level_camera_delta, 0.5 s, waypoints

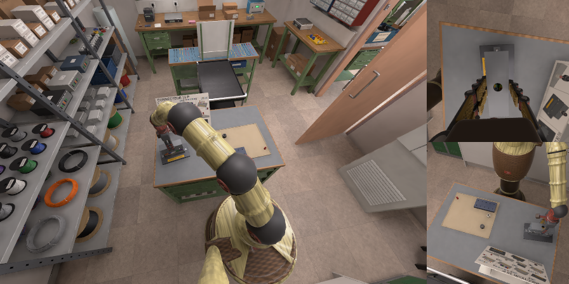R -307 887 532, 1 100 -1, -35 1 94, 49. Base. Camera 1027, 0 85 53, 100 -1 0

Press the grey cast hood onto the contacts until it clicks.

R500518500500500500486 B500500500
